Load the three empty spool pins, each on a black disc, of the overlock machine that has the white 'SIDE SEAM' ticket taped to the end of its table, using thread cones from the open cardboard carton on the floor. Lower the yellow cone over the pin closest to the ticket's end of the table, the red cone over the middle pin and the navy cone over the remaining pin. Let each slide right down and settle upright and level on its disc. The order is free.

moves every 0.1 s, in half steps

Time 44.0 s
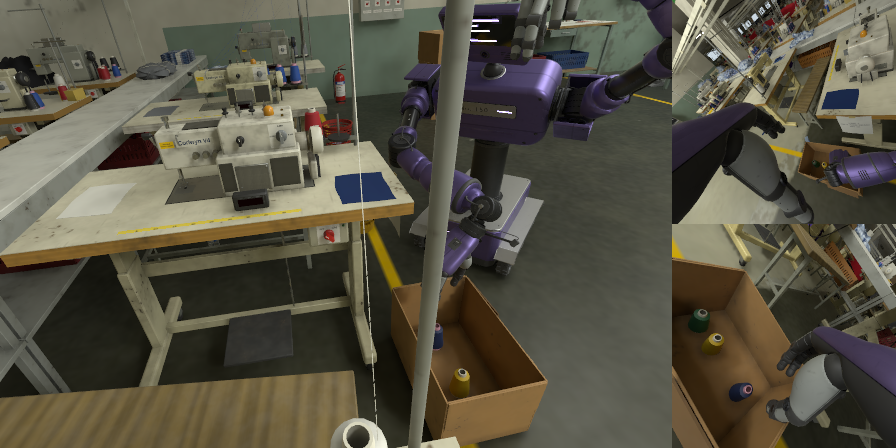C532 R589738507499599517414507449073t526532718i542632720m511632719r483570616l463569604e564639620 L635534527500600500559500580168t526519716i541318718m511317719r483430615l463432605e743536524

R481608503479514489500
R483602504482512490500
R486594503487508494500
R489574504490504498500
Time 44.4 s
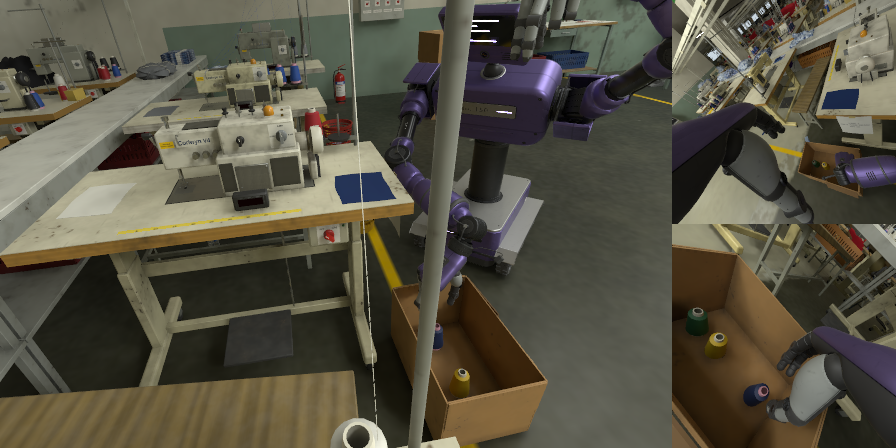C532 R587758506507600507411509456073t526532718i542632720m511632719r483570616l463569604e563654626 L634534527500600500559500580168t526519716i541318718m511317719r483430615l463432605e743536524

R496554505494502499500
R494530504e521518503
R497512503e518508499
R497502501
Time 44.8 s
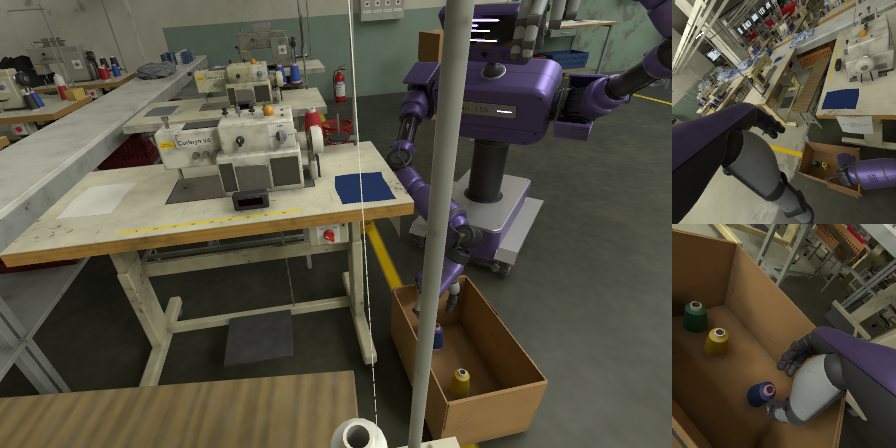C532 R586769506508600504410509457073t526532718i542632720m511632719r483570616l463569604e564658627 L635534527500600500559500580168t526519716i541318718m511317719r483430615l463432605e743536524

hold
hold
hold
R500518504
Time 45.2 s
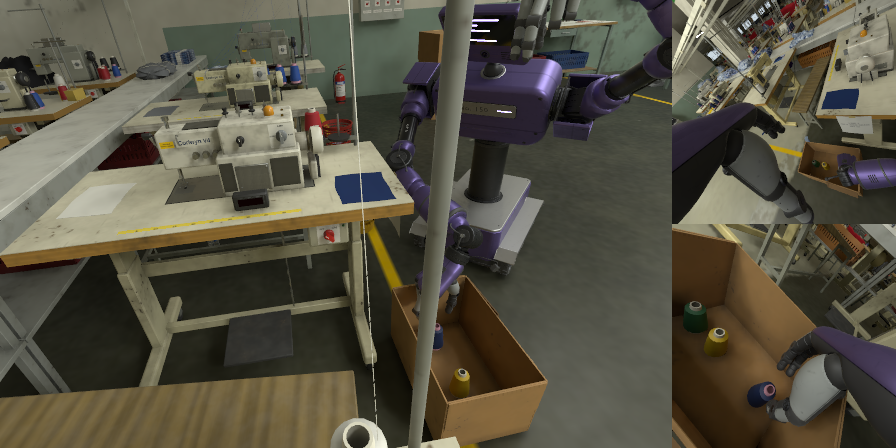C532 R586769506508600504410509457073t526532718i542631720m511632719r483570616l463569604e564658627 L635534527500600500559500580168t526519716i541318718m511317719r483430615l463432605e743536524

R500544504
R503560503
R502558501
R501554503
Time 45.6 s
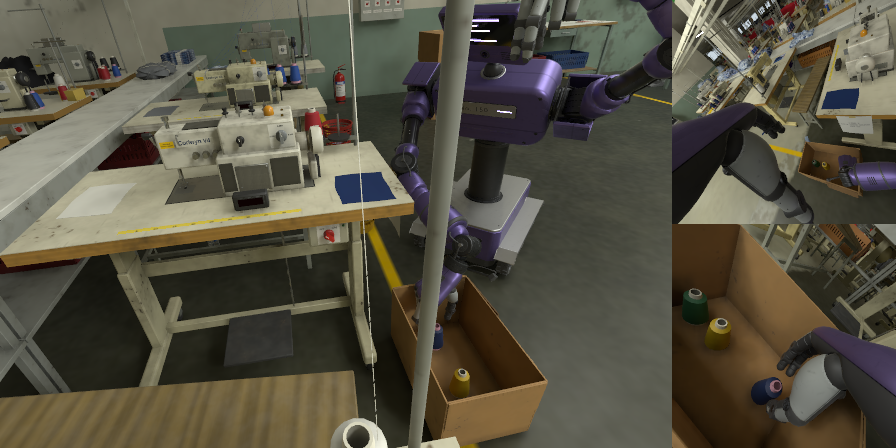C532 R586779506508599505410510457073t526532718i542632720m511632719r483570616l463569604e571663627 L634534527500600500559500580168t526519716i541318718m511317719r483430615l463432605e743536524

R498552504e551524498
R503548503e549522497
R501536503
R501518503
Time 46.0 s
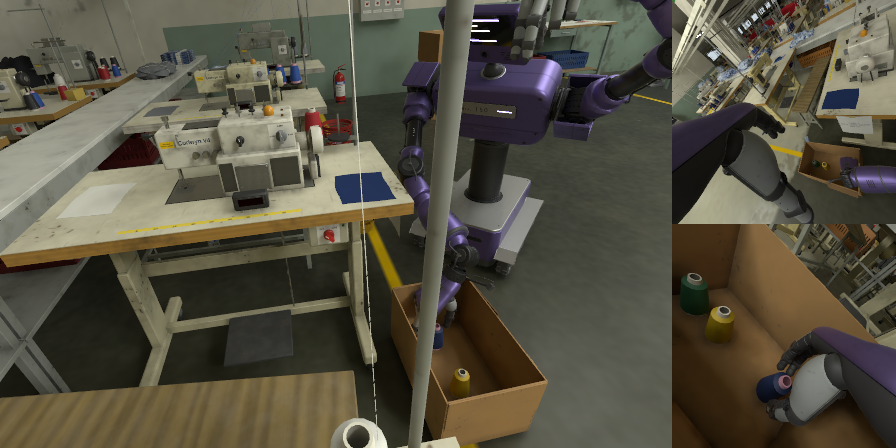C532 R586791506508600505410510457073t526532718i542631720m511632719r483570616l463569604e578667627 L634534527500600500559500580168t526519716i541318718m511317719r483430615l463432605e743536524

hold
hold
hold
hold
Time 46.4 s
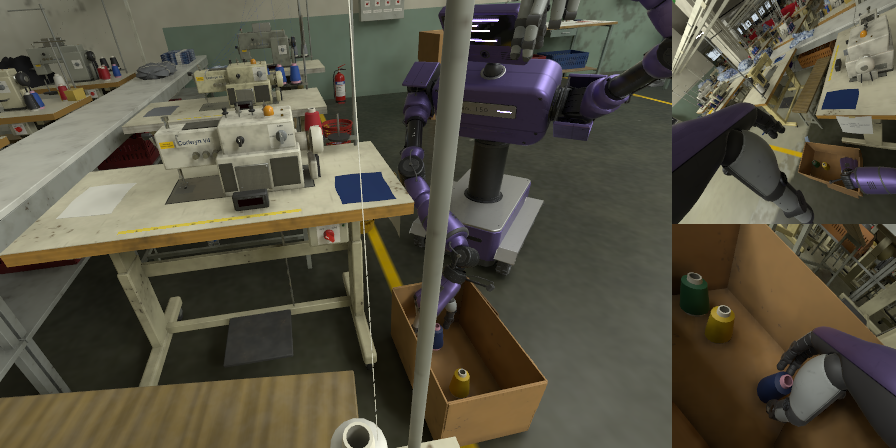C532 R586793506508600504410509457073t526532718i542631720m511632719r483570616l463569604e578668628 L635534527500600500559500580168t526519716i541318718m511317719r483430615l463432605e743536524

hold
Rt500505500i499493499m500496500
hold
Rt500505500i500494500m500496500
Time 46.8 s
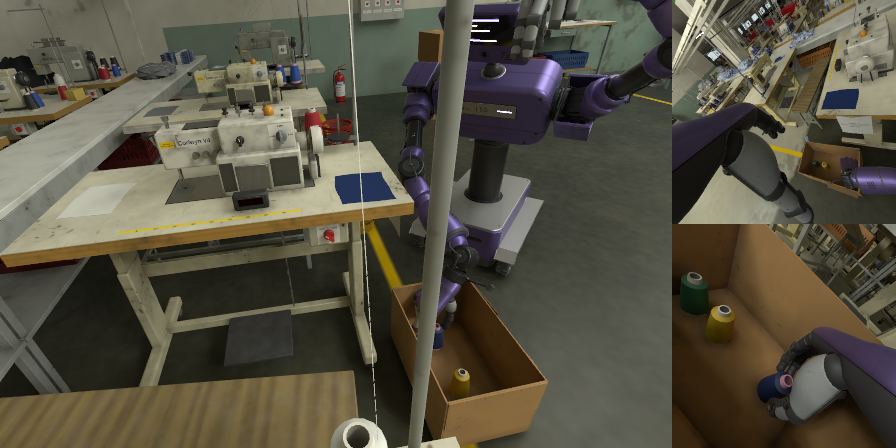C532 R586793506508600504410509457064t526536718i541625719m511628719r483570616l463569604e578668628 L635534527500600500559500580168t526519716i541318718m511317719r483430615l463432605e743536524

Rt500504500i500496500m500496500
Rt500504500i500496500m500496500
R499496502t500504500i500495500m501496500
Rt500504500i500496500m501496500
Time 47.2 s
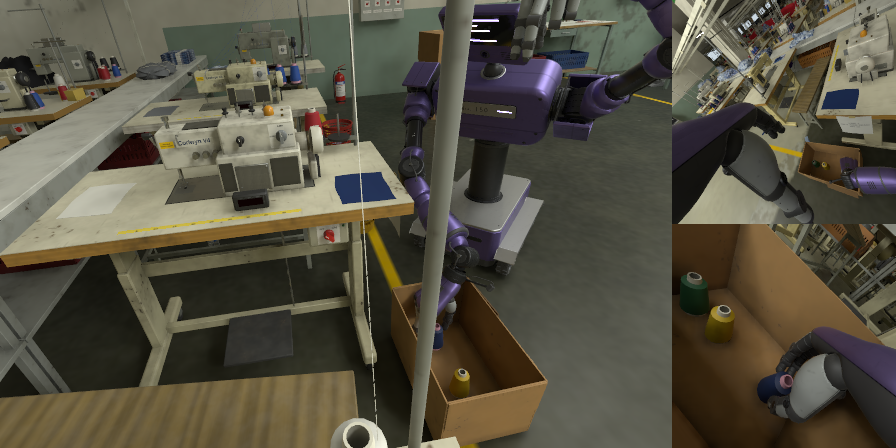C532 R586793506508600504410509457054t527541718i541620719m511623719r483570616l463569604e578668628 L635534527500600500559500580168t526519716i541318718m511317719r483430615l463432605e743536524

Rt500505500i500496500m500496500
Rt500505500i500495500m500496500
Rt500505500m500496500
Rt499500500i500501500m500496500
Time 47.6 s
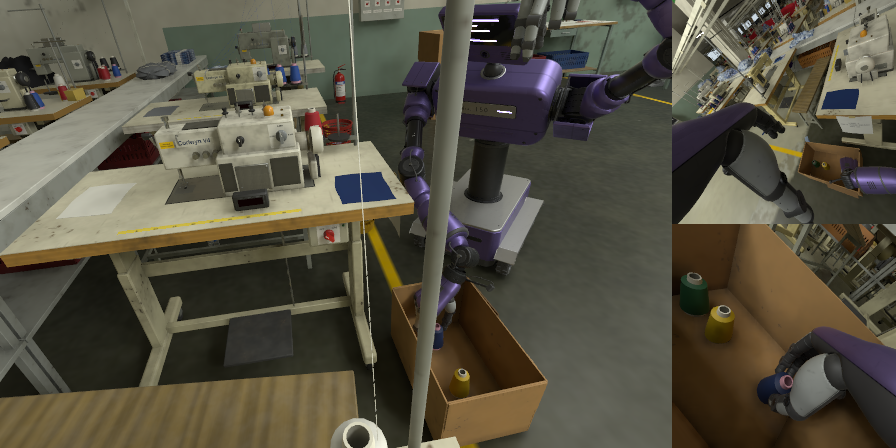C532 R586793506508600504410509457046t526545718i542616720m511618719r483570616l463569604e578668628 L635534527500600500559500580168t526519716i541318718m511317719r483430615l463432605e743536524

Ri500501500m500496501
Rt500502499i500498499m500501500
Rt501509498i500495499m500499499r500500498l501500499
Rt501515497i499493499m500496498r500500495l501501496
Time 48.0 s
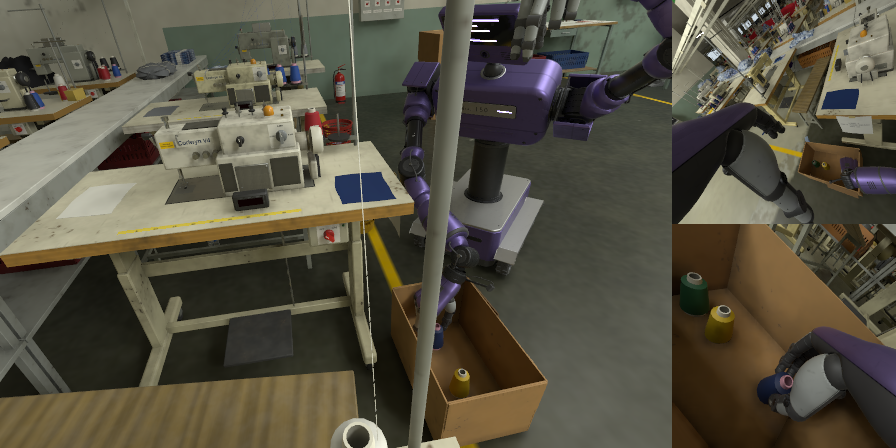C532 R586793506508600504410509457044t526546717i542616719m511617719r483570615l463569603e578668628 L634534527500600500559500580168t526519716i541318718m511317719r483430615l463432605e743536524

Rt501518496i499492498m499493497r500500495l501501495
Rt501516497r500500495l501501496
R501492503t502515497i499491498r500500495l501501496
R501476503r500501495l501501496
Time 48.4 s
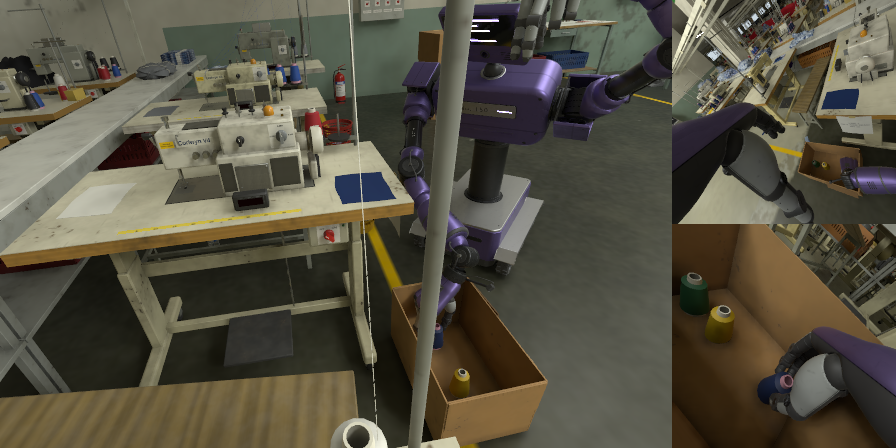C532 R586792506508600504410508457043t526547717i542616719m510617718r483570608l463570597e578668628 L634534527500600500559500580168t526519716i541318718m511317719r483430615l463432605e743536524

R500454500m500494498r500501495l500501496
R500432500r499501495l500501496
R500414500r499501495l500501496e475470491
R501406498504498500500e480462487
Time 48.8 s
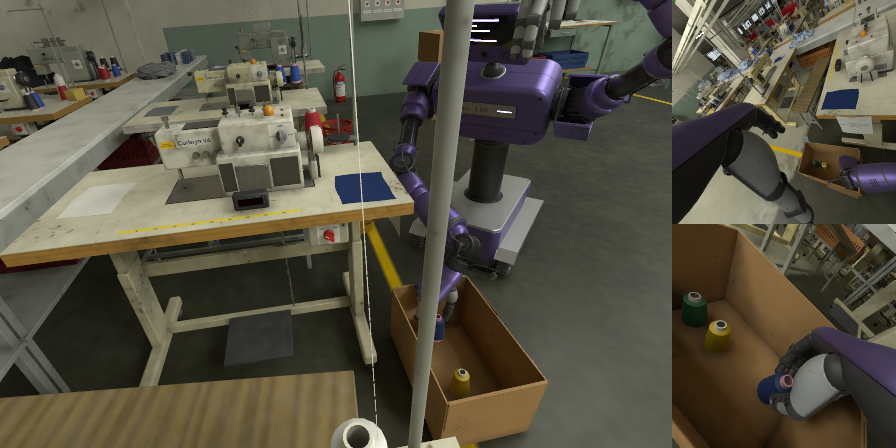C532 R586779506507600502410507457043t526547717i542616719m511617718r483571602l462572592e568663628 L634534527500600500559500580168t526519716i541318718m511317719r483430615l463432605e743536524

R502402496508496501500r500502497l500501497e490460483
R504402495510492502500e501458478
R503400493511490505500r500502498l500501498e507454475
R503394488512486507500r499502498e515450470
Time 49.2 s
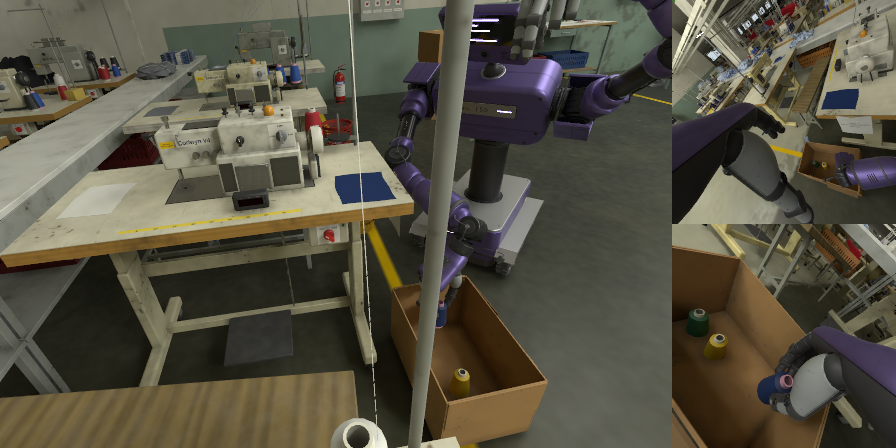C532 R586756505502600507412505452043t526547717i542616719m511617718r483573599l462573589e562653625 L635534527500600500559500580168t526519716i541318718m511317719r483430615l463432605e743536524

R508394486516484509500e527446468
R509392484517482512500e535442465
R512388483515480515500e539440465
R511386485514478517500e538440468
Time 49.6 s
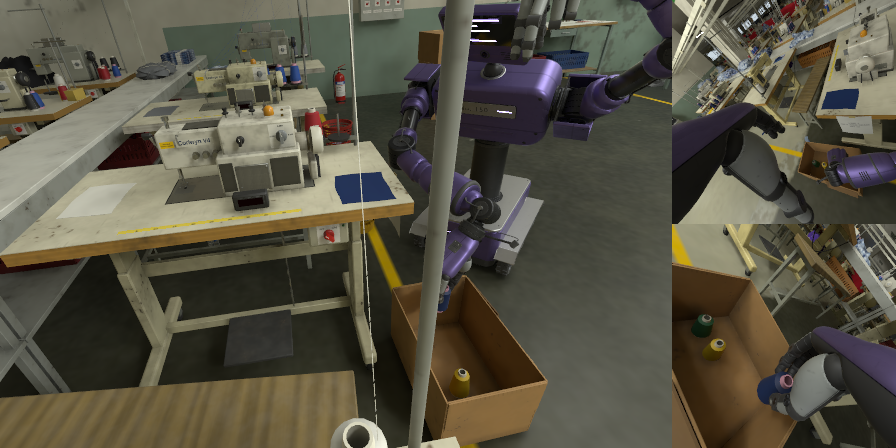C532 R587736503493599515419503442043t526547717i542616719m511617718r482574598l461573589e565639619 L634534527500600500559500580168t526519716i541318718m511317719r483430615l463432605e743536524

R508388491514478517500e531442474
R507390499512478516500e520444480
R505390504510478517500e507446488
R501390512510478517500e496448494
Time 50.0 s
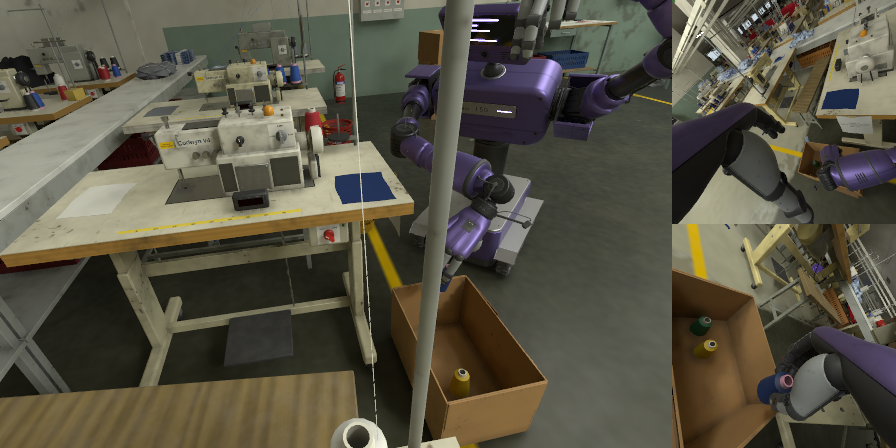C532 R588709502474594521431497427043t526547717i542616719m511617718r482574598l461573589e566624616 L635534527500600500559500580168t526519716i541318718m511317719r483430615l463432605e743536524

R499392522509480515500e484450497
R496396529508482512500e472450505
R495398537507482510500e465450511
R492398544508484508500e458452517
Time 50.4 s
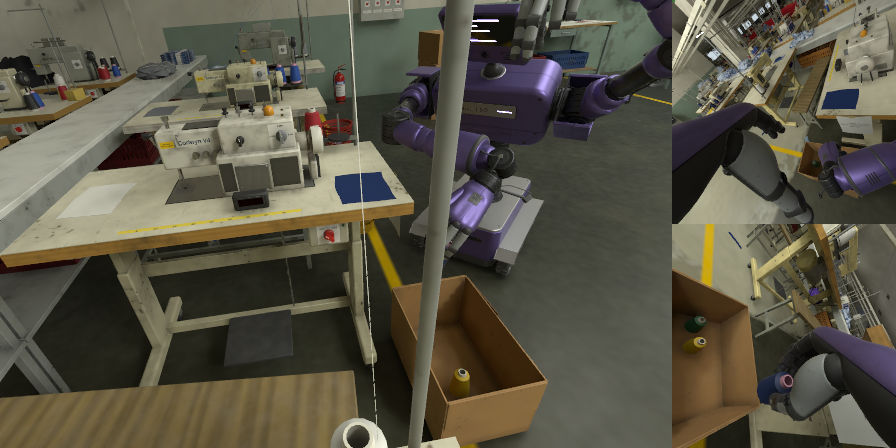C532 R586686509461590518444493417043t526547717i542616719m511617718r482574598l461573589e557611618 L635534527500600500559500580168t526519716i541318718m511317719r483430615l463432605e743536524

R489402554508484506500e451454522
R486412562507486503500e447460527
R484414567506488501500e442464533
R483418573507490499500e440468537
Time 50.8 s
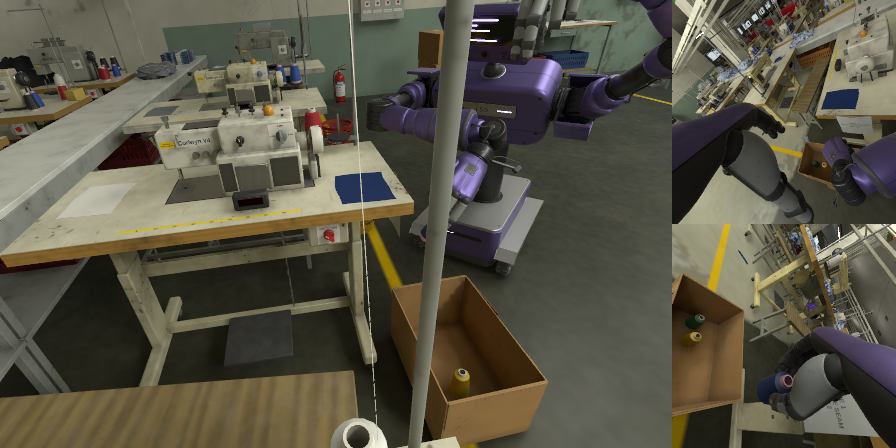C532 R583667522456589513456491411043t526547717i542616719m511617718r482574598l461573589e542599625 L635534527500600500559500580168t526519716i541318718m511317719r483430615l463432605e743536524

R479424578507492499500e440466542
R477432584506492496500e438442552
R477432588507492494500e437436560
R475434592506494492500e440428568
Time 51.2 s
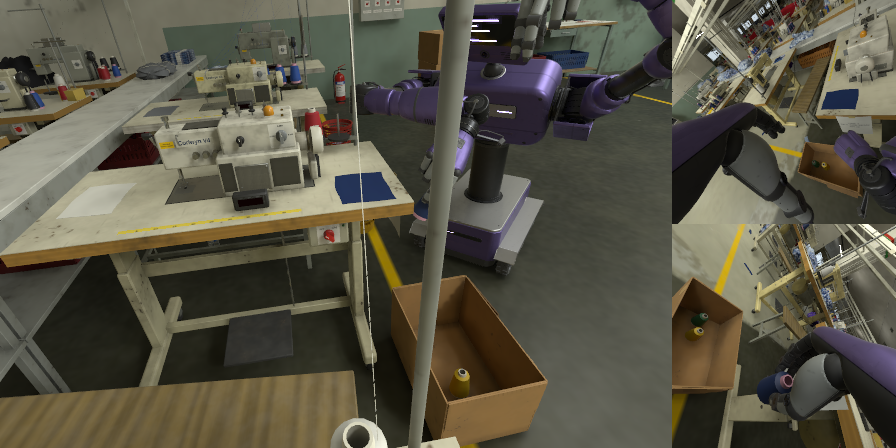C532 R578652540457590508464491407042t526547717i542616719m511617718r482574598l461573589e526586638 L635534527500600500559500580168t526519716i541318718m511317719r483430615l463432605e743536524

R474444594507496490500e440442572
R473448597507498488500e438474573
R472452599507498488500e433494578
R472454599506498487500
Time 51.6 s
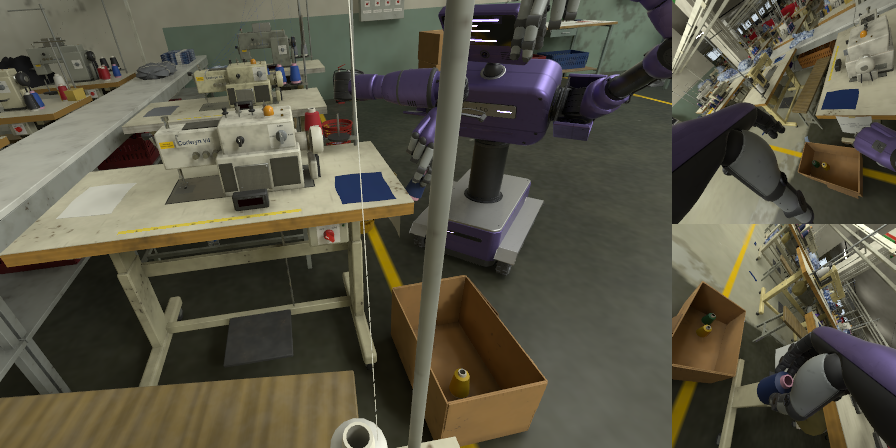C532 R572643559463593506468493406042t526547717i542616719m511617718r482574598l461573589e511576657 L634534527500600500559500580168t526519716i541318718m511317719r483430615l463432605e743536524

R472456599506498487500
R472458599507498488500
R472458599507496488500e447506591
R472456599507496488500e450502598
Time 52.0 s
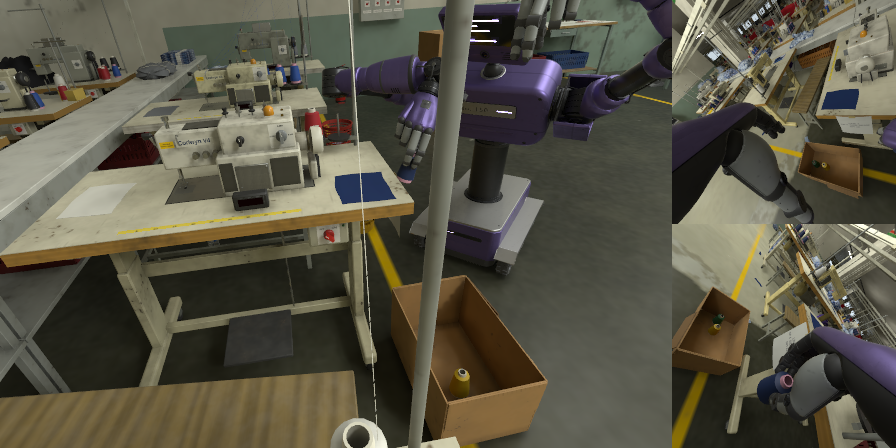C532 R566633583472596503473495404042t526547717i542616719m511617718r482574598l461573589e497576678 L634534527500600500559500580168t526519716i541318718m511317719r483430615l463432605e743536524

R471454601506498485500
R468452599506498485500
R466456599506498487500
R461456594506498487500e472516610
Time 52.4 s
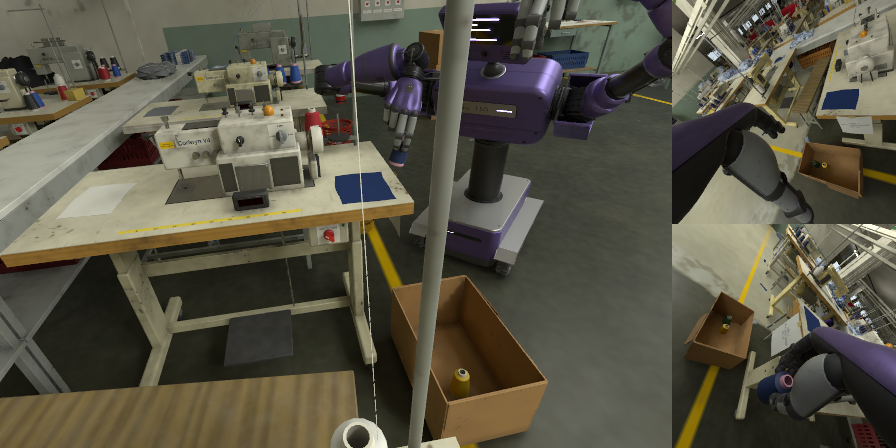C532 R559624604481598503476498403042t526547717i542616719m511617718r482574598l461573589e487577704 L634534527500600500559500580168t526519716i541318718m511317719r483430615l463432605e744536524

R458452591506500487500i498490498m500494499r500502499e477514612
R453446588506500487500e482518610
R447446586506500487500e491522612
R439448580506502487500
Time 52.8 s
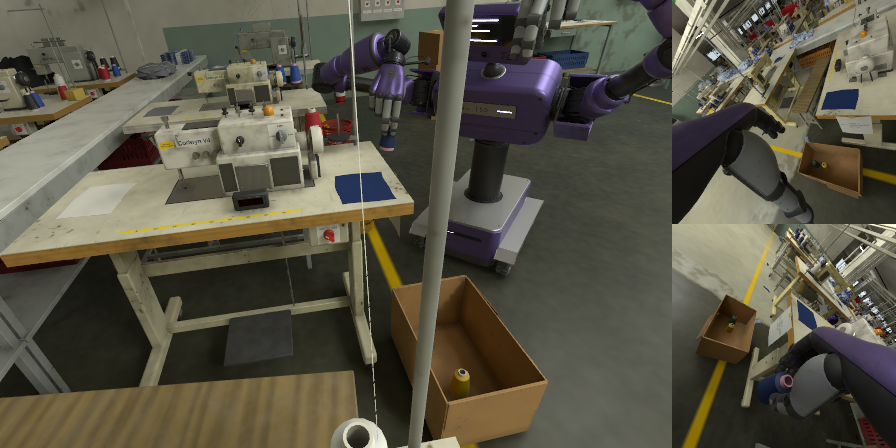C532 R548613622489599503477501403042t526547717i542616720m511616719r483575597l461573589e483580732 L634534527500600500559500580168t526519716i541318718m511317719r483430615l463432605e743536524

R433446573505504489500
R427442566505504489500
R421442555502506490500
R414444543503508493500e505514553
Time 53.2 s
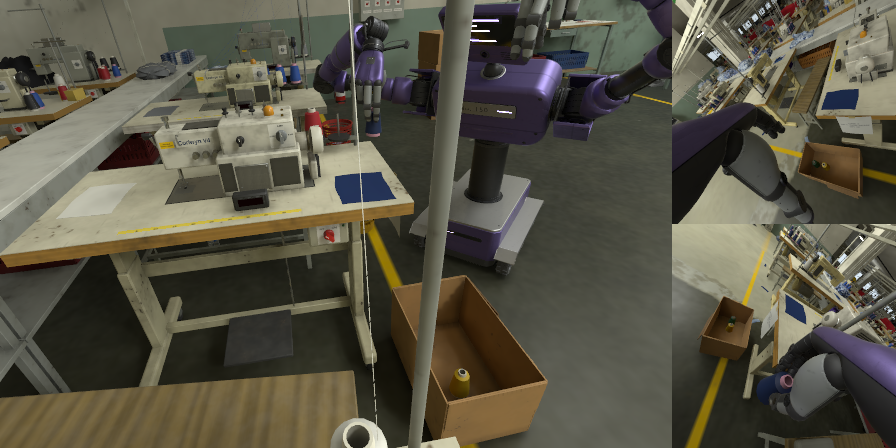C532 R533602635498600503475503403042t526547718i542616720m511616719r483575597l461573589e484584754 L634534527500600500559500580168t526519716i541318718m511317719r483430615l463432605e743536524

R408446532502508495500e505508533
R405446517502510495500e501504512
R402448505502512496500e499498493
R401452492500514500500
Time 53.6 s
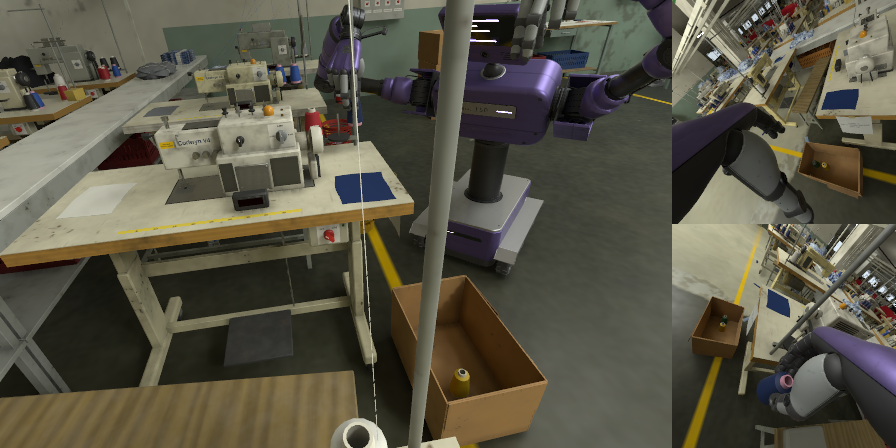C532 R512590638504600504470505405042t526547717i542616720m511616719r483575597l461573589e485585761 L635534527500600500559500580168t526519716i541318718m511317719r483430615l463432605e743536524

R402456479501514503500
R404460471500514504500
R406460465499514506500
R408460462499514506500e494480443
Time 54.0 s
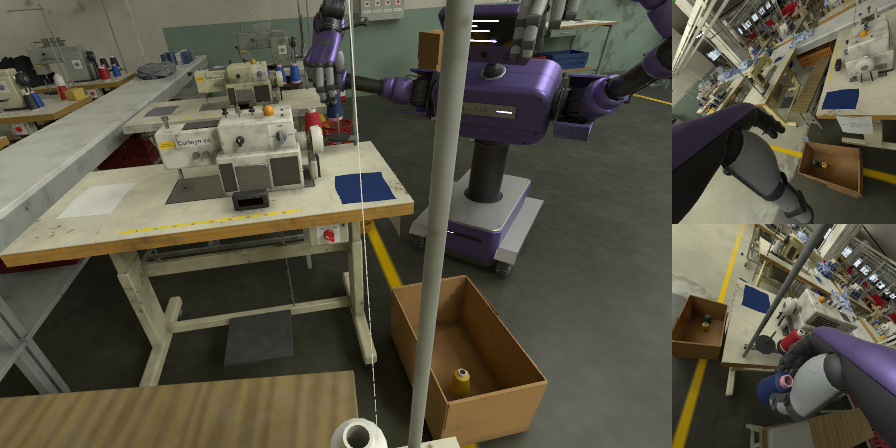C532 R491582631505600505461506408042t526547717i542616720m511616719r483575597l461573589e484582753 L634534527500600500559500580168t526519716i541318718m511317719r483430615l463432605e743536524

R410460456498516505500e496478444
R412462453497516507500e497480437
R416466448497516507500e498480434
R422466444499516506500
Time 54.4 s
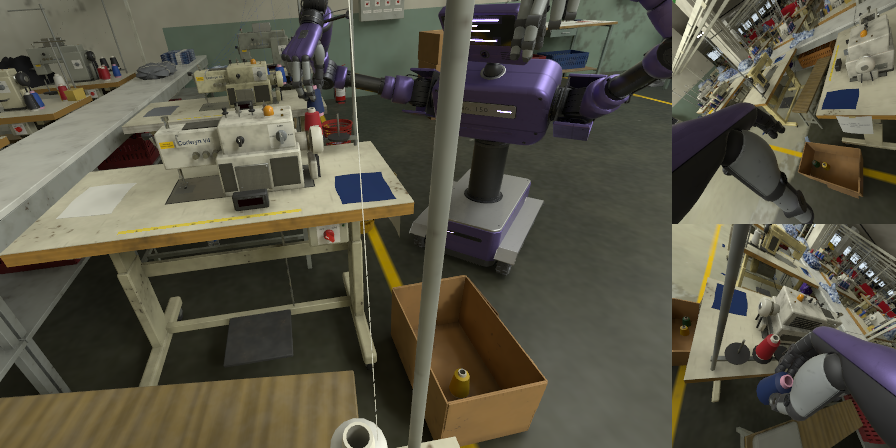C532 R472574620506600505452508413042t526547717i542616720m511616719r483575598l461573589e484576741 L634534527500600500559500581168t526519716i541318718m511317719r483430615l463432605e743536524

R425464441499516508500
R432466435497514507500
R436468431497514507500e512472418
R445472426499516508500e517470411
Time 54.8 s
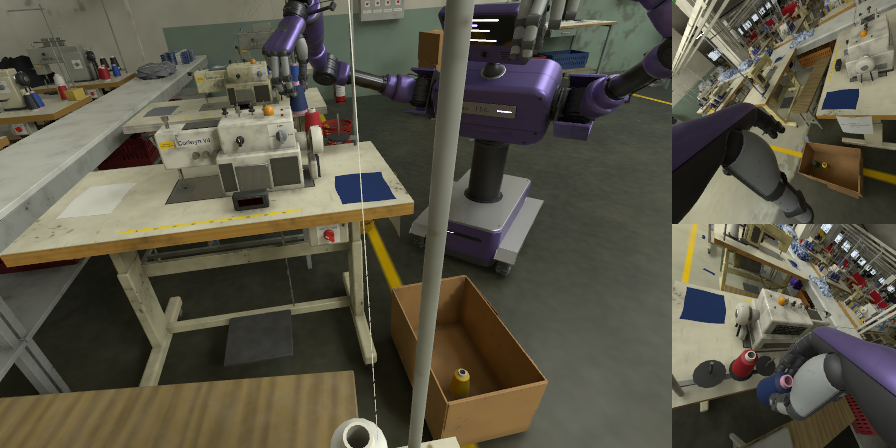C532 R458567606507600507444509418042t526547717i542616720m511616719r483575597l461573589e487568723 L634534527500600500559500581168t526519716i541318718m511317719r483430615l463432605e743536524

R456470422499516508500e523468407
R464474417499514508500e528470401
R472476418499514508500e532474401
R482484427497512507500e531478415
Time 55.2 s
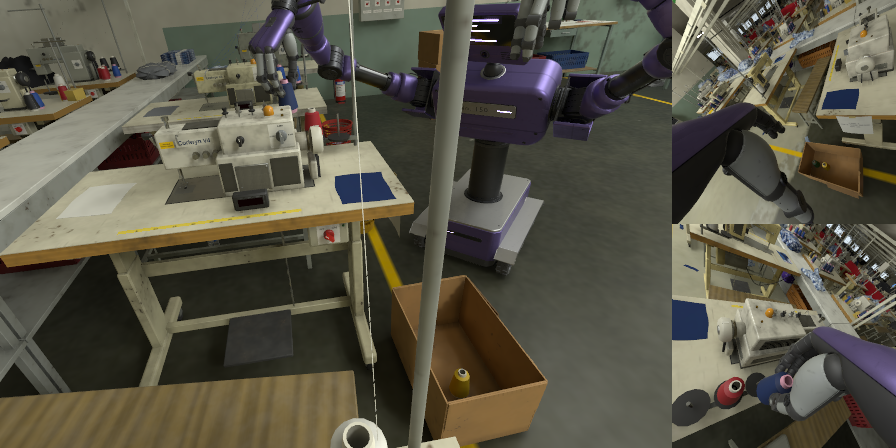C532 R451562588509599508437512423042t526547717i542616720m511616719r483575597l461573589e494558703 L634534527500600500559500581168t526519716i541318718m511317719r483430615l463432605e743536524

R492488444497508507500
R497492466496506509500
R500496485
R500496496
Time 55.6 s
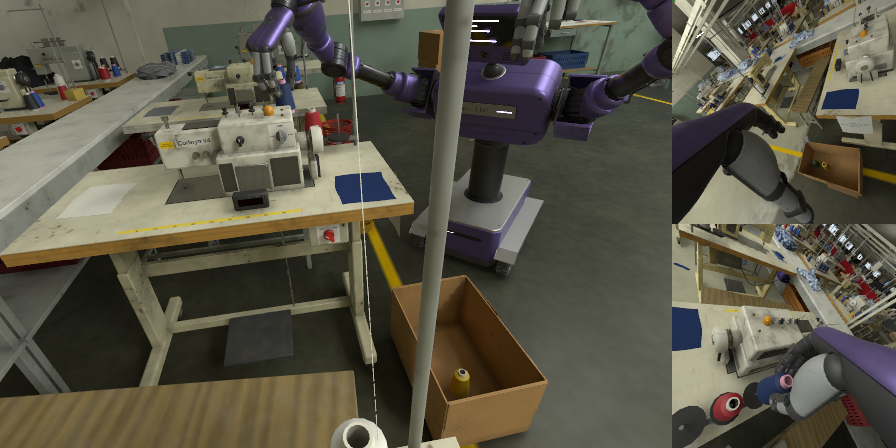C532 R450560581506600508434510425042t526547717i542616720m511616719r483575597l461573589e498554694 L635534527500600500559500580168t526519716i541318718m511317719r483430615l463432605e743536524

R500498500497502503500
hold
hold
hold
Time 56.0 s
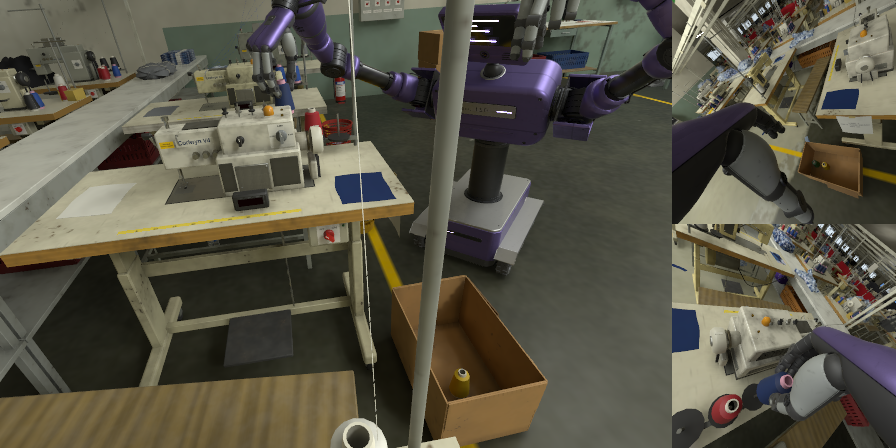C532 R450561581505600507434509426042t526547717i542616720m511616719r483575597l461573589e498555695 L634534527500600500559500580168t526519716i541318718m511317719r483430615l463432605e743536524

R501496503
R501500503
R500518500
R498536499
R497550501
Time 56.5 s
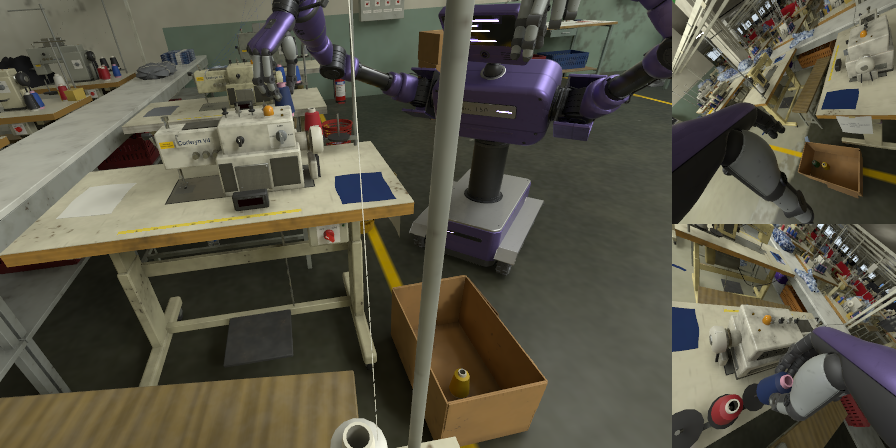C532 R449565581505600507434508426042t526547717i542616720m511616719r483575597l461573589e496558697 L635534527500600500559500580168t526519716i541318718m511317719r483430615l463432605e743536524

R499554502
R502552501e486538498
R502552501e487534499
R503546503
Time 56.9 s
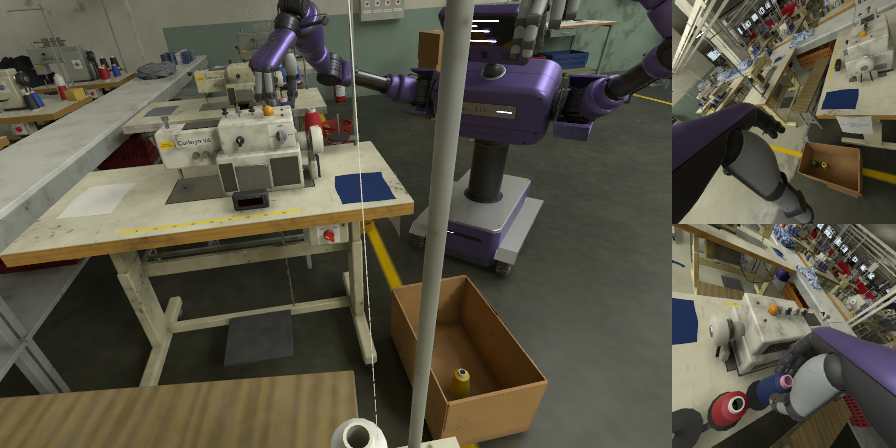C532 R449576581505600507434508426042t526547717i542616720m511616719r483575597l461573589e491566702 L634534527500600500559500580168t526519716i541318718m511317719r483430615l463432605e743536524

R501538503
R502528501
R504522502
R504520502t502514497i498489497
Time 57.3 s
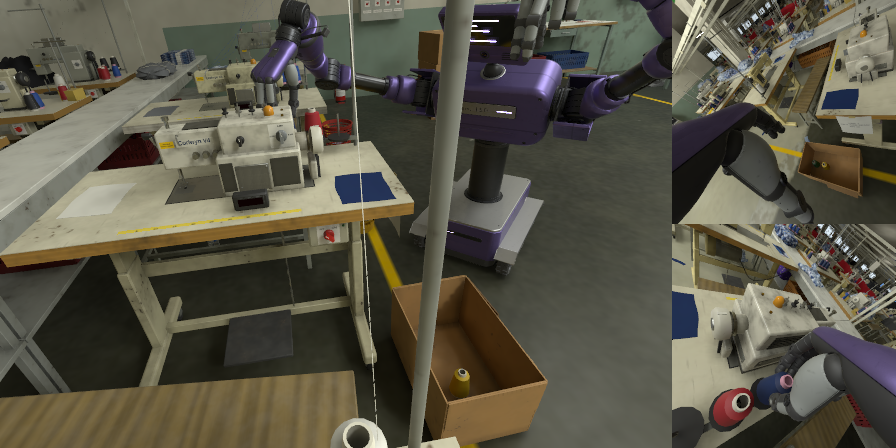C532 R449585581505600506434508425042t526547717i542616720m511616719r483575597l461573589e489571704 L634534527500600500559500580168t526519716i541318718m511317719r483430615l463432605e743536524

R501518503
R501510503
hold
hold
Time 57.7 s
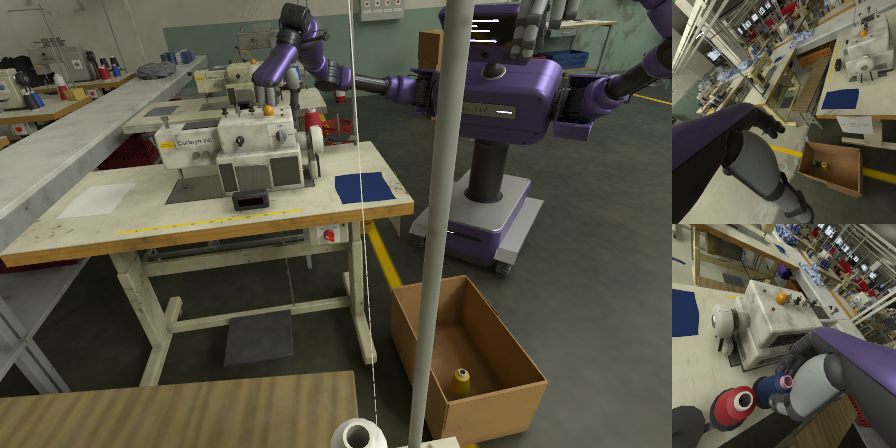C532 R449587581505600506434508425042t526546718i541615719m511615719r483575598l461573589e488572705 L635534527500600500559500580168t526519716i541318718m511317719r483430615l463432605e743536524

hold
Rt501508499i499495499m500498499 L497522492498502504500t500492502i500511501m500508500e516524483
R499500502t500501500i500500501m500499500l500500501 L492548479498504510500t500488502i500515501m500512500e531544470
R500498500t500499500i500502500m500502500l500500501 L491574466499506513500t500489501i500513500m500512500e538576453
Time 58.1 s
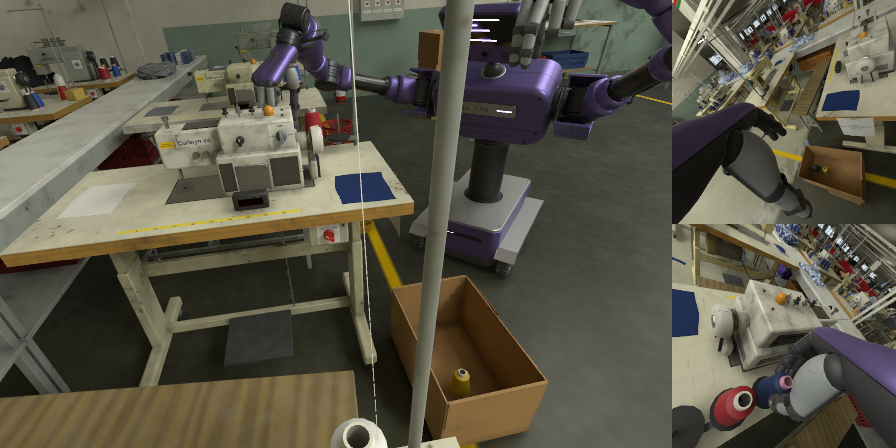C532 R449587581505600506434508425044t526545718i541615720m511616719r483575598l461573589e488572705 L633539525497600498560503580158t527511718i541329720m511325719r483430615l463432605e747539522

R502496501t500498500i500503500m500503500l501500500 L487590459500508515500t500489500i500511500m500512500e543596447
R502494501t500497499i500504499m500504500l501500500 L485596459499510517500t499491499i500512500m500512500e550602450
R502488501t500493499i500509499m500508500r500499503l501499503 L485596459499508517500t499490500i500512500m500512500e548604455
R503470503t500489500i500514500m500513500r501494506l501496508 L485596459499506517500t500489500i500511500m500512500e547602462
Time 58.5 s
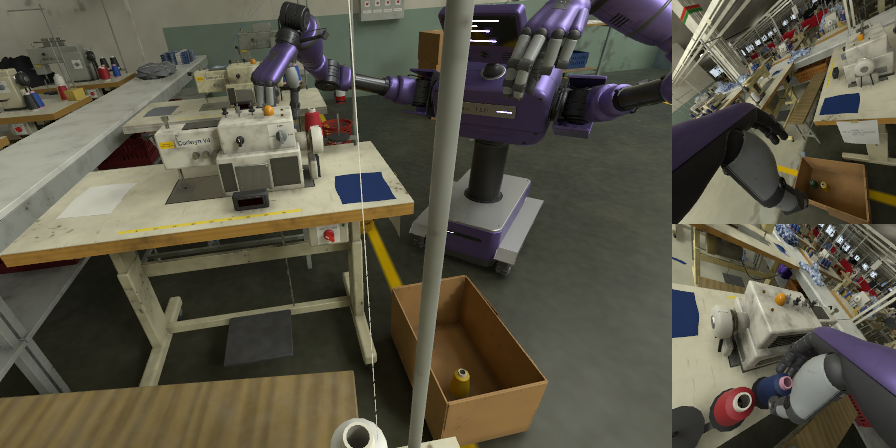C532 R449586581506600507434509425058t526539717i541623719m511623719r483575600l461572591e489572704 L628562514485599496565513575126t526496718i541346719m511342719r483430615l463432605e759557513

R503452503r500498508l501498506 L483600458500506515500t500488500i500512500m500512500e547600468
R504436502r500499505l502496506 L485598459500506515500t500490500i500512500m500512500e546598474
R503434503t501499500i500501500r499502508l502497505 L485600459498504514500t500490500i500512500m500512500e544592480
R502432516l501498505 L483602458499502513500t500490500i500512500m500512500e541586485
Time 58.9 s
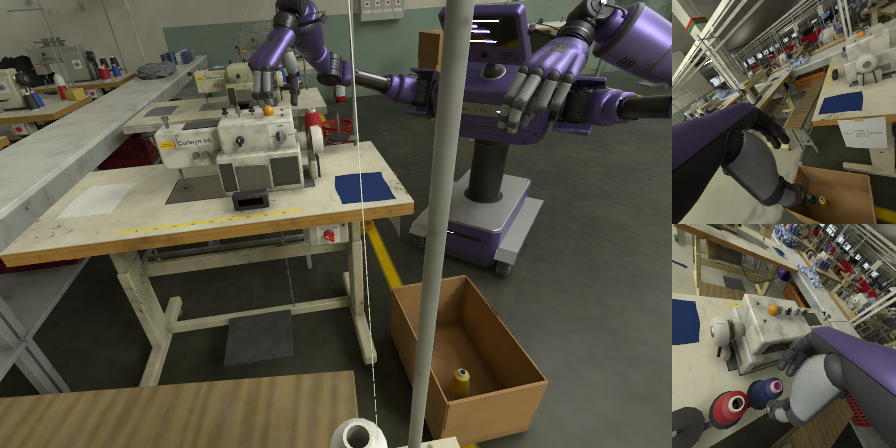C532 R449573581507600507434510425073t526532718i541632719m511632719r483572609l463567600e492564700 L624584504475597495566521572096t526482718i541362720m511358719r483430615l463432605e770575508

R505432533r499501505 L485598460497502512500t500490500i500505500m500512500
R507446560r500499503l501500503 L486598461495500511500t500490500i500505500m500505500
R508470582l501501503 L485604460496498509500t500499500i500501500m501500500
R508488597r500499502e480518561 L481604463496496509500t500497500i500505500m500503500r500499499l500499498e517568496
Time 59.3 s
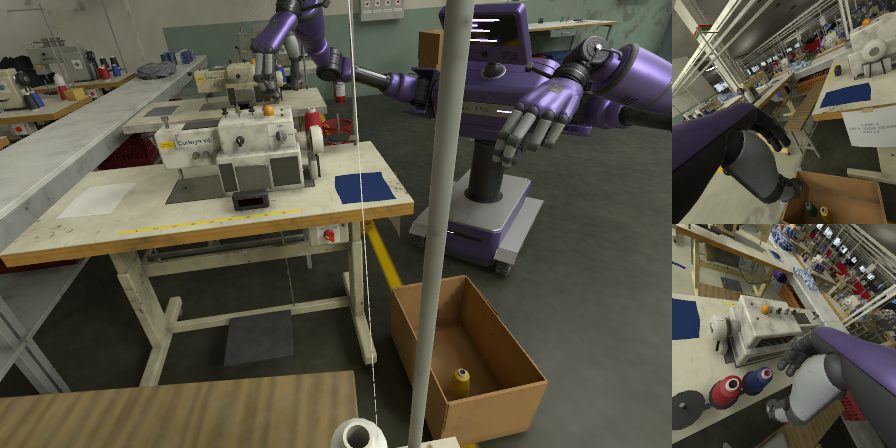C532 R450563595504600506434507426073t526532718i541631719m511632719r483572614l463568604e492560707 L620606495469595492565527571081t526474718i541368720m511365719r483430615l463432605e777590507

R510492602r500499502l500501501e482518566 L483600464494494508500t500498500i500501500m500503500r499500500l500499500e512562497
R512490603r500499502 L485598465492492508500t500495500e508560497
R510490602r500499501 L483602464493492506500i501500500m500501500l501500500
R510492602 L481602463493492506500t501490499i500504499m500505499r500499496l501500497
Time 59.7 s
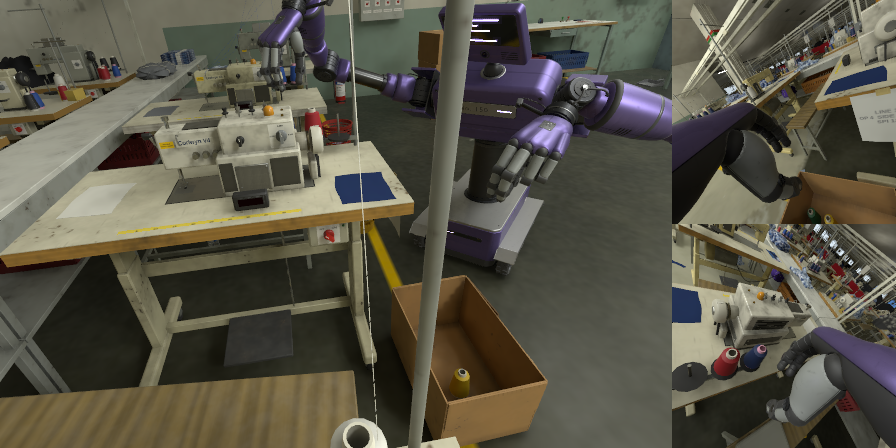C532 R452562617503600505433506426073t526532718i541631719m511632719r483571615l463568604e487565727 L616628486465593486560533573074t526469718i542369719m511369719r482430615l463431604e781601507

R510494602 L483604464494490504500t500498500i500499500m500499500r501500500l501501500e485560495
R510494596 L482604466492488503500i500498500m500499500r500500501e474556495
R510494587 L479602467492486503500e467560495
R508494567 L479602469490484502500e459560495
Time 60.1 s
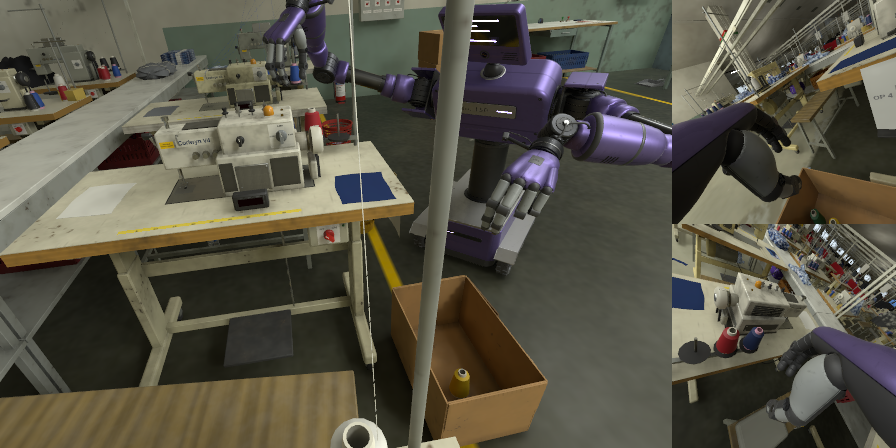C532 R454561637504600505433506426073t526532718i541631719m511632719r483571615l463568604e486569742 L611650478465591479553537576072t526467718i541368719m511369719r482430615l463432604e778612506

R504496545 L481604470491482500500e450562495
R503498523 L479604473492482499500e441562496
L481606474493480497500e436562496
R502498501 L481606474495478496500e428562499
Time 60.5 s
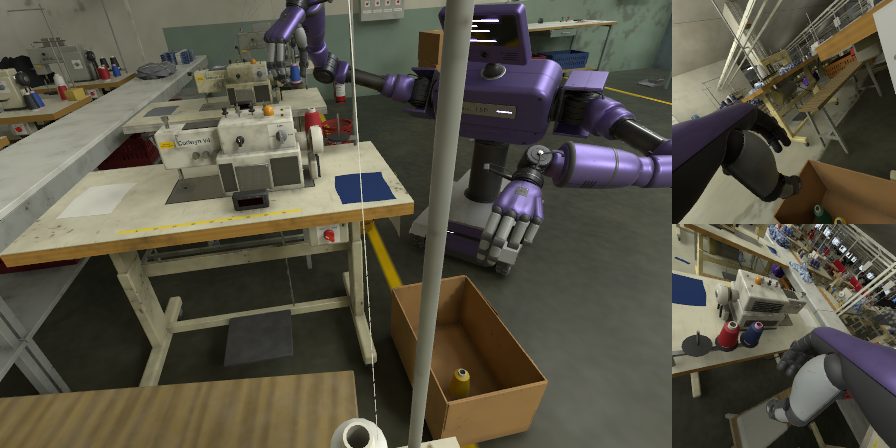C532 R454561641505600506434508425073t526532718i541631719m511632719r483571615l463568604e486570746 L607673471470591470542540581073t526467718i541368719m511369719r482430615l463432604e769624505

L480606476496478494500e423562501
L479604478496478494500e419560506
L480606480497478492500e415560509
L481604479497478492500e414560513
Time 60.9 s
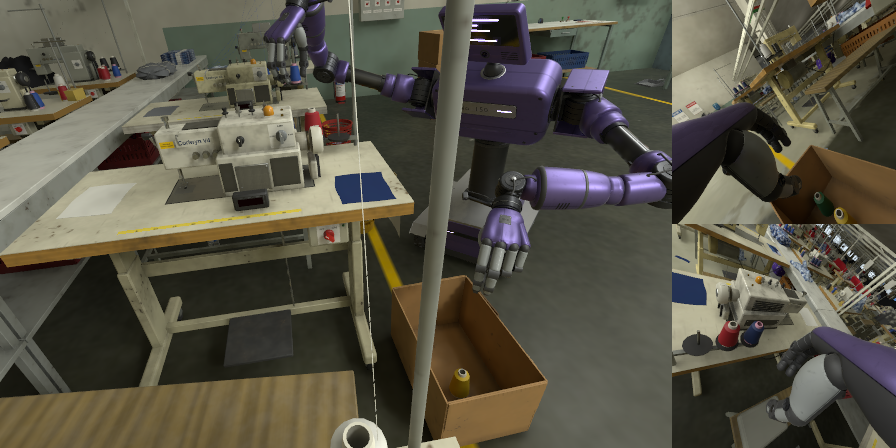C532 R454561641505600507434509426073t526532718i541631719m511632719r483571615l463568604e487569745 L604696465480592466530539587073t526468718i541368719m511369719r482430615l463432604e754635506

L481606479497476492500e410562517
L480606480497476492500e407562523
L482604481497476492500e407560527
L482604481497476492500e405560533
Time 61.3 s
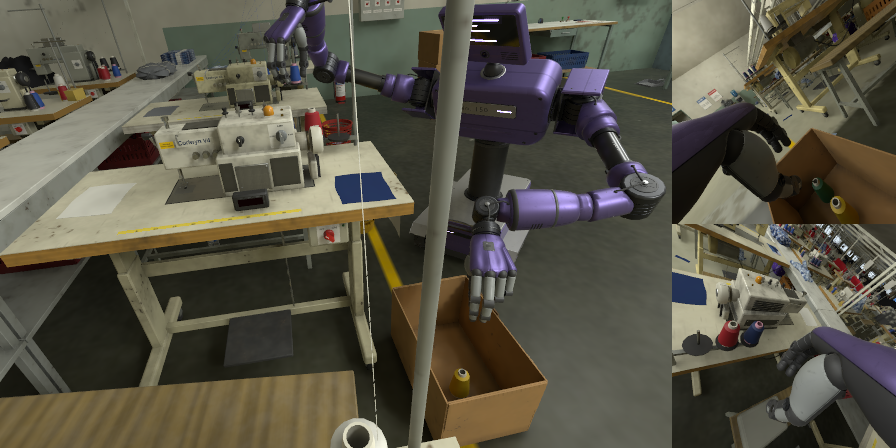C532 R454560641505600507434508426073t526532718i541631719m511632719r483571615l463568604e487569745 L601720460492593464516537591073t526468718i541368719m511369719r482430615l463432604e736646510

L482606481499476493500e404560539
L482604481499476493500e402558544
L484602482499476493500e400556550
L483602484499478493500e402556555
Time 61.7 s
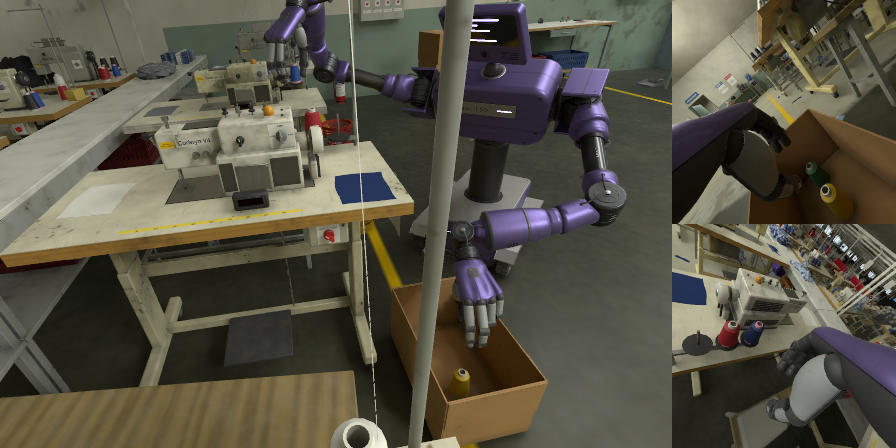C532 R454561641505600507434508426073t526532718i541631719m511632719r483571615l463568604e487569745 L597744455505594466501534594073t526468718i541368719m511369719r482430615l463432604e717656517

L487602485499482493500e408554560
L491596490499486497500e424550559
L493584495497492501500e441546555
L496564498495498502500e459538543
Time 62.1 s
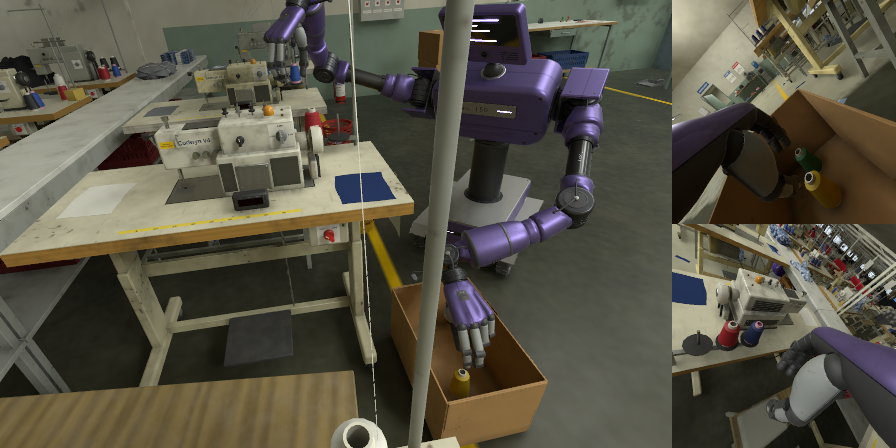C532 R455560641505600507434508426073t526532718i541631719m511632719r483571615l463568604e487569745 L596765453513594469493532594073t526468718i541368719m511369719r482430615l463432604e701665528

L500544500495500502500
L502520501
L501506503
hold
